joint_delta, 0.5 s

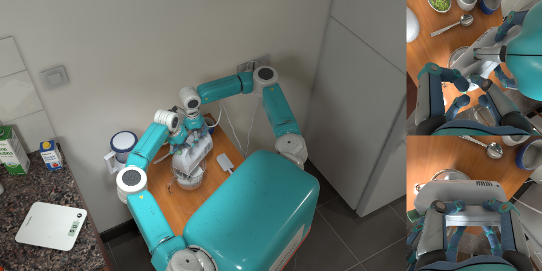R joints 84 61 -73 103 -83 90 9, 457 -242 234, -3 -3 -100, -64 -77 4, 44, tips 0 -30 122, 28 0 123, 0 27 122, -27 0 122. L joints 101 7 -75 61 -79 69 -10, 458 -168 255, 3 -35 -94, 12 -93 35, 6, tips 0 0 123, 19 0 91, 0 -19 91, -19 0 91. Torso joints 436. Base. Camera -345 597 1561, 44 -49 -75, -77 -64 -3

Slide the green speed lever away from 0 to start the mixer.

R501503501512502503485484t500531483i460505473m500460473r539500474 L511542506547500512508502t500502501i500500500m500500500r500500500 B500500500
